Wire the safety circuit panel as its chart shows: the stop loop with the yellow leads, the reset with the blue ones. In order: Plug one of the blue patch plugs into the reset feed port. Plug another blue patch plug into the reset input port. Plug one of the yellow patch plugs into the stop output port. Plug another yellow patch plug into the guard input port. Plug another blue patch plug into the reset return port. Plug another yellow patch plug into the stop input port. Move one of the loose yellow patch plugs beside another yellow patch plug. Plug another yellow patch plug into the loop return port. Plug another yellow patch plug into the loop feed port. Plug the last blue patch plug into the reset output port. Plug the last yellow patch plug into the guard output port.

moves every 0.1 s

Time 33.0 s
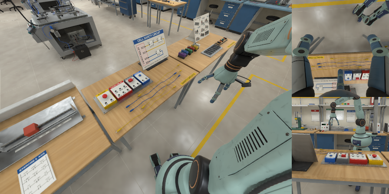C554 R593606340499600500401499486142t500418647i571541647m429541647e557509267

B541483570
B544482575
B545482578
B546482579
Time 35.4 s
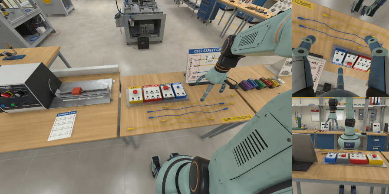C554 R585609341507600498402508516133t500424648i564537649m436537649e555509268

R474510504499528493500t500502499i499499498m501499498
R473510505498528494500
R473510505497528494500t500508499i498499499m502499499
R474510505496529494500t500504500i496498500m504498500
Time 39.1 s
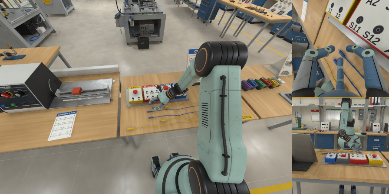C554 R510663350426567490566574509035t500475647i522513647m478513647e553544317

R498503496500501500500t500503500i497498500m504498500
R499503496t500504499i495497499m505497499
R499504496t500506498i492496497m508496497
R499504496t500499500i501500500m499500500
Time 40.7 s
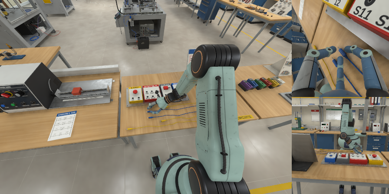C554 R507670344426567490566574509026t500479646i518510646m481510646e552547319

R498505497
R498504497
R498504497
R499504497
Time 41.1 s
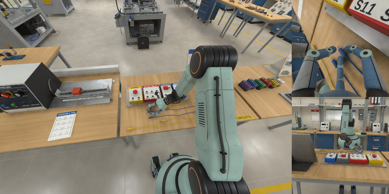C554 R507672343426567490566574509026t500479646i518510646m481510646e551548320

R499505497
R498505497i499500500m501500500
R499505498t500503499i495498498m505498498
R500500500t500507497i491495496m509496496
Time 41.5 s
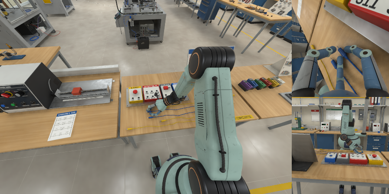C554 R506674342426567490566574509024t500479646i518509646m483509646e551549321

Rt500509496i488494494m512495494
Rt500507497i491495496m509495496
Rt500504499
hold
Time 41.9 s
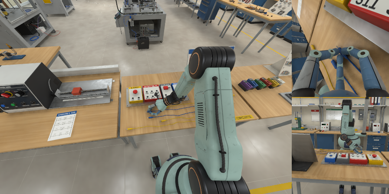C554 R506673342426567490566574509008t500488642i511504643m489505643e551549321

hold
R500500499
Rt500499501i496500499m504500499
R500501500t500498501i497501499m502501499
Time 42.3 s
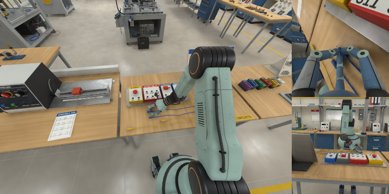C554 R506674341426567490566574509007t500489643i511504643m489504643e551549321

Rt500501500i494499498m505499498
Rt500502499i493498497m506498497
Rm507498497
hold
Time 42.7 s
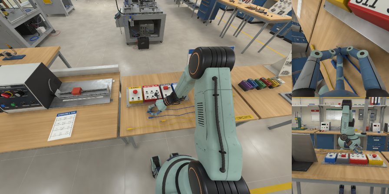C554 R506674342426567490566574509007t500490643i511504643m489504643e551549321

hold
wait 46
R500499500
R500493500
R500487500
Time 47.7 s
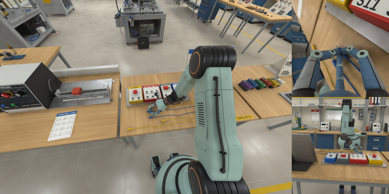C554 R506672341426567490566574509006t500490642i511503643m489504643e551548320

R500486500
R500487500
R500487500
R500487500
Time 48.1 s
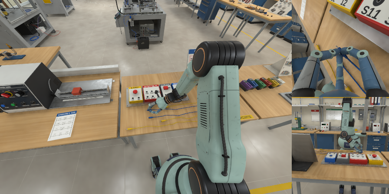C554 R506666342426567491566574509006t500490642i511503643m489504643e551543317

R500492500
R500497500
hold
hold
R500508500
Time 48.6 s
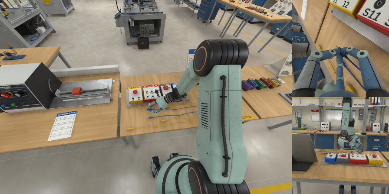C554 R506665341426567490566574509006t500490642i511503643m489504643e551542316

R500515500
R500517500
R500515500t500493504i504506503m496505503
R500509500i505507504m495506504
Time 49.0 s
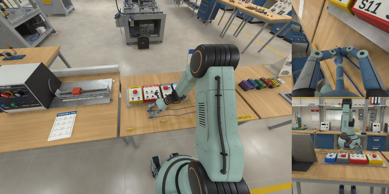C554 R506671341426567490566574509007t500489643i511504644m489505643e551547319

Rt500490503i510509504m491508504
R500498500t500494501i506504502m494504502
R500497500t500494500i505502500m495503500
R500496500t500496500
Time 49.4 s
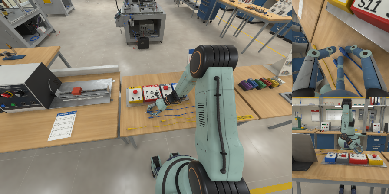C554 R506671341426567490566574509027t500479646i519512647m481511647e551547319

R500495501t500495500i504502499m496502499
R502490507t500492501i507504500m493504500
R504487514t500494500i505503500m495502500
R505487515t500491500i509505500m491505500
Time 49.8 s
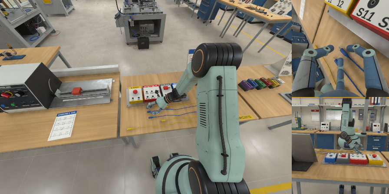C554 R507667344426567490566574509041t500471647i524514647m476514647e551545318

R504488513t500493500
R502493508m495503500
Ri502501500
hold
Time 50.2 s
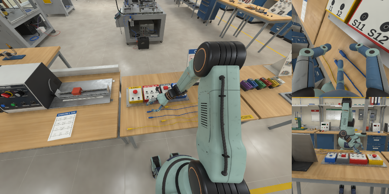C554 R508664348426567490566574509055t500464647i531518647m470518646e552544317

hold
R500500499500499500500t500512500i490494500m510494500
R499501498500497500500
R497503497500497500500t500512500i489494500m510494500
R497503496500497500500t500503499i496497499m504498499
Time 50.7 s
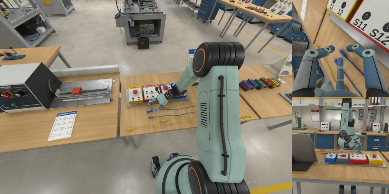C554 R508665347427567488566574511034t500476647i522513647m478513647e552544318

R497503496500497500500t500507498i492495497m508495497
R497502496t500502499i497498499m502499499
R497502496t500506499i493496498m506496498
R497502496t500498501i502502501m497502501
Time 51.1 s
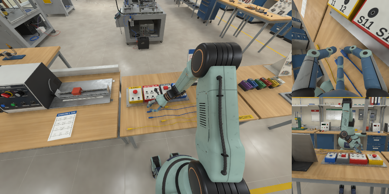C554 R506666345427567486566574513022t500481645i516509645m483510645e551545318

R497503496t500502500i498499500m502499500
R497503497t500497501i504502502m497502502
R498504497
R499504498m498501501
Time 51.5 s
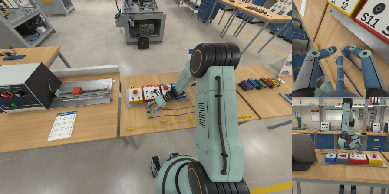C554 R505667344427567486566574513025t500480646i517510646m482510646e550545318

R499505498
R499505498
R499505498
R500505498
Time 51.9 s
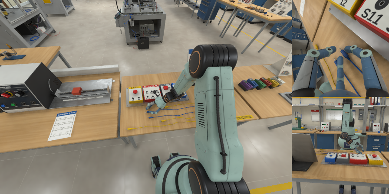C554 R505669343427567486566574513027t500479646i518510647m481511646e550547319

R500505498
R499505499
R499505499
R499505498
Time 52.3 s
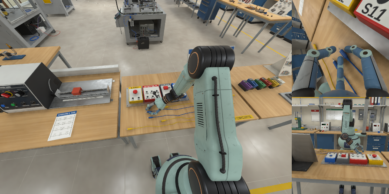C554 R505671343427567486566574513027t500479646i518510647m481511646e550548320

R499505498
R499506498
R499506498
R499505498
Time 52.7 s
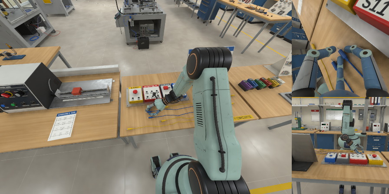C554 R504674342427567486566574513026t500479646i519509646m482509646e549550321

R500499500t500502499i497500499m502500500
R499498500t500505498i492498497m506499498
Rt500507497i490496496m508496497
Rt500506498m507496497
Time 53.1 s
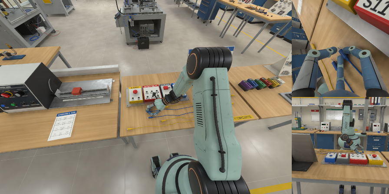C554 R504673342427567486566574513015t500483645i513507644m487508644e549550321

Rt500504499m505497498
Ri496498499
R500501499t500495503i504503503m496503503
R500503499t500498501i500501501m500501501
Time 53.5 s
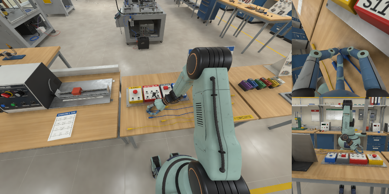C554 R504674341427567486566574513010t500486644i511505644m488506644e549550321

R500504499t500503499i495498498m506498498
R500503500t500508497i490495495m511495495
R500502500t500504498i493498497m507497497
Rt500503499i490498496m509497496
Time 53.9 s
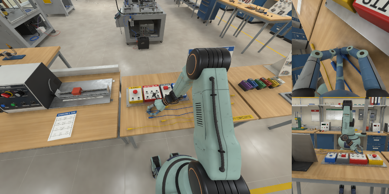C554 R504675341427567486566574513007t500490643i512503644m489504644e549550322

Rt500502499m509497495
hold
hold
hold
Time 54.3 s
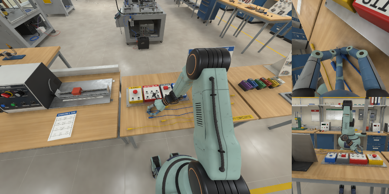C554 R504675341427567486566574513006t500491642i511502644m488503644e549551322

hold
hold
R500498500
R500491500
R500486500
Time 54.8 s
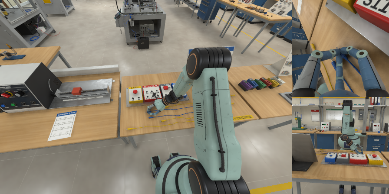C554 R504673341427567486566574513006t500491642i511502644m488503644e549549321

R500486500
R500488500
R500487500
R500488500
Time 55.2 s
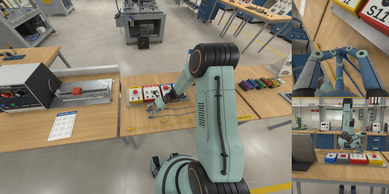C554 R504667341427567486566574513006t500491642i511502644m488503644e549544318

hold
hold
R500500500
hold
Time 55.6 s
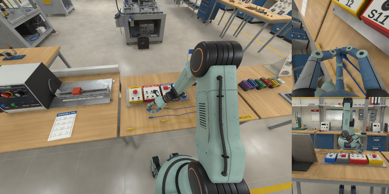C554 R504666341427567486566574513006t500491642i511502644m488503644e549543317

R500498501500501499500
R500495503500504497500
R500491505501507494500
R500487508501509492500
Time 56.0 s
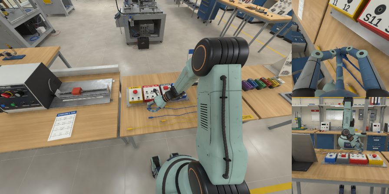C554 R504663343430571492571570508006t500491642i511502644m488503644e548540314

R500484510501511490500
R501482512501513488500
R501482512500514488500
R500481512499515488500
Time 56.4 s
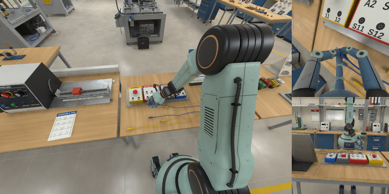C554 R505656348443582504582557493006t500491642i511502644m488503644e545530305

R500482513498514487500
R500483514498513486500
R500485515497513486500
R500487516496512486500
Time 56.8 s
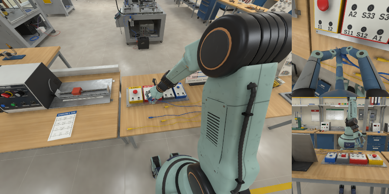C554 R506649355463592510589539475006t500491642i511502644m488503644e541523296

R500489518496511485500
R500492518495511485500
R500494519494510485500
R501495519493509485500
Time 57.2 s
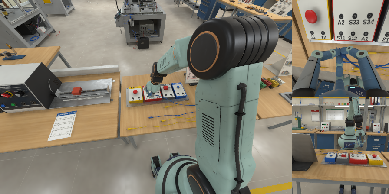C554 R506646362485599506590516459006t500491642i511502644m488503644e536525297

R501496520493509484500
R501496520492509484500
R501496520492507484500
R501498519492503484500
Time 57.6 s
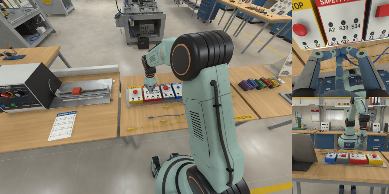C554 R508644371509599495586490449006t500491642i511502644m488503644e530533305

R501500518491498484500
R500502517492493485500i490498495
R500503516493490485500
R500503514494489486500
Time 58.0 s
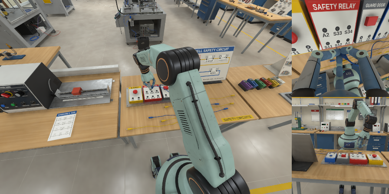C554 R509644378532594486585465461006t500491642i511502644m488503644e522547314

R500504513494488486500
R500504513495488486500
R500505514495488485500
R500508514496489485500
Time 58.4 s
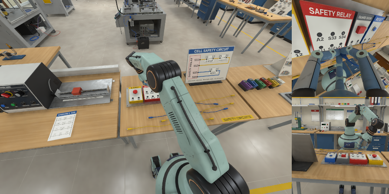C554 R509646384553584486581445479006t500491642i511502644m488503644e515562320

R500512514497490486500
R501515514498490487500
R501516513498492488500
R500514510499495491500
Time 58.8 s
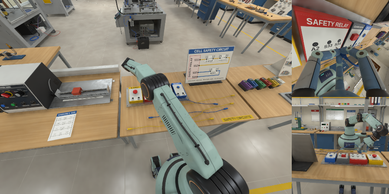C554 R510652390568572491572431491006t500491642i511502644m488503644e509580323

R500511506500497494500
R501505503500498497500
hold
hold
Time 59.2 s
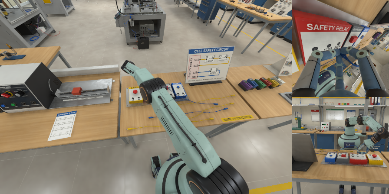C554 R510654391571570492569428493006t500491642i511502644m488503644e507587323

Ri491499496
hold
R500501499
R499503497
R498505495
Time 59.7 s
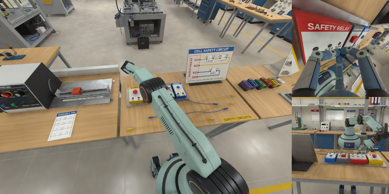C554 R510654390571570492569428493006t500491642i511502644m488503644e507586323

R498506495
R498506495
R497506495501500500500
R497506495
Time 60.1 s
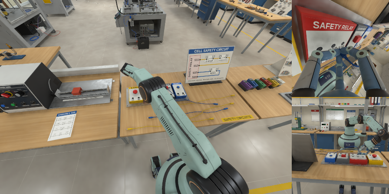C554 R509657388571570493569428492006t500491642i511502644m488503644e506585322

R498506497
R499505499
R501504499
R503503498
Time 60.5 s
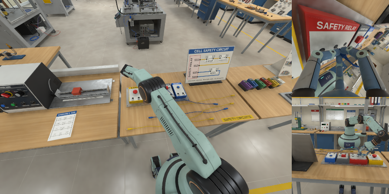C554 R509659387571570493569428492006t500491642i511502644m488503644e506585322

R504502498
R503502498
R501503499
R500503500
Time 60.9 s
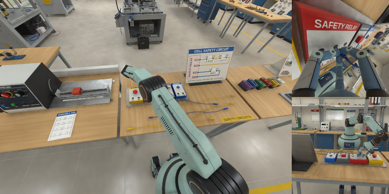C554 R510660387571570493569428492005t500491642i511503644m488503644e506583322

R500504500
R500504500
R500504500i491498495
hold
